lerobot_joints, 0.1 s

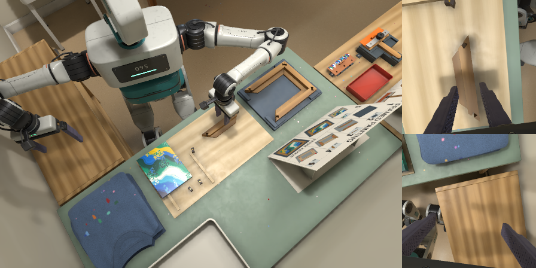R joints 131 81 -97 120 114 -115 44, 310 -370 206, 0 0 -100, 0 -100 0, 128. L joints 93 65 -81 128 -82 99 -5, 345 260 85, -1 1 -100, -93 -36 0, 42. Torso joints 262. Base. Camera 764 84 1027, -37 6 -93, 29 96 -5
{"right_j1.pos": 130.9, "right_j2.pos": 80.6, "right_j3.pos": -97.0, "right_j4.pos": 119.8, "right_j5.pos": 113.8, "right_j6.pos": -115.0, "right_j7.pos": 44.3, "right_grip.pos": 100, "left_j1.pos": 92.9, "left_j2.pos": 65.3, "left_j3.pos": -81.0, "left_j4.pos": 128.4, "left_j5.pos": -81.8, "left_j6.pos": 99.0, "left_j7.pos": -5.1, "left_grip.pos": 33, "t1.pos": 262.0, "forward.pos": 0.0, "left.pos": 0.0, "turn_left.pos": 0.0}

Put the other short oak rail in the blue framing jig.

{"right_j1.pos": 130.9, "right_j2.pos": 80.6, "right_j3.pos": -97.0, "right_j4.pos": 119.7, "right_j5.pos": 113.8, "right_j6.pos": -115.0, "right_j7.pos": 44.2, "right_grip.pos": 100, "left_j1.pos": 91.6, "left_j2.pos": 65.2, "left_j3.pos": -81.5, "left_j4.pos": 128.7, "left_j5.pos": -83.3, "left_j6.pos": 97.5, "left_j7.pos": -5.4, "left_grip.pos": 33, "t1.pos": 262.1, "forward.pos": 0.0, "left.pos": 0.0, "turn_left.pos": 0.0}
